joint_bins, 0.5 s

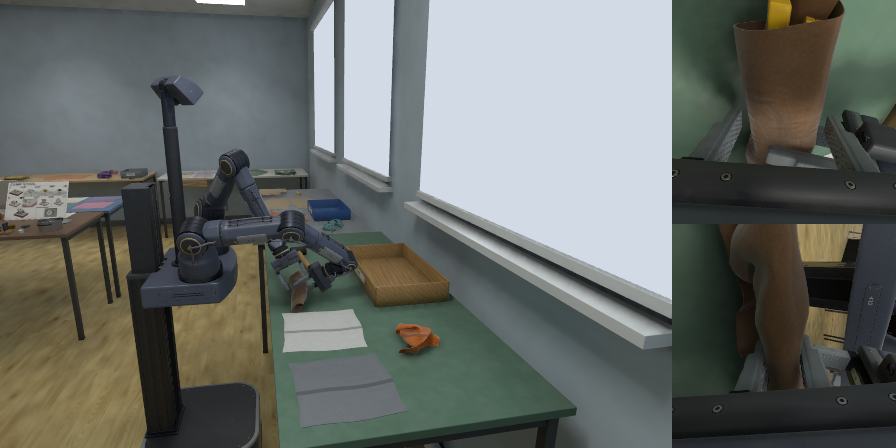R joints 8 80 19 56 -17 106 -64, 424 -117 39, -86 13 -50, -50 -1 86, 26. L joints -64 65 -34 116 -40 -15 -6, 419 -81 50, 42 -29 -86, 90 1 44, 79. Torso joints 594. Base. Camera 312 -1622 688, 17 95 -25, 99 -17 0

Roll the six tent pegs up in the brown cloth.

128 128 128 128 128 128 128 52 131 136 127 124 130 124 127 184 128 128 128 128
